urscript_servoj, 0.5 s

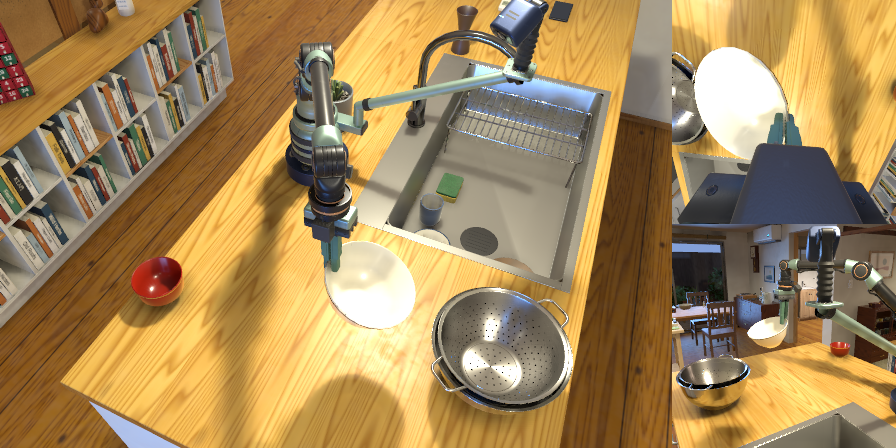R joints -29 40 51 85 28, 473 268 1188, 6 3 -100, 3 -100 -3, 3. Camera 999 521 1968, -59 -28 -76, -42 91 -1
servoj([-0.5148, 0.7027, 0.8837, 1.4852, 0.4902])
rq_move(246)

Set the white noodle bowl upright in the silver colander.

servoj([-0.7206, 0.8863, 0.5798, 1.4891, 0.9934])
rq_move(254)
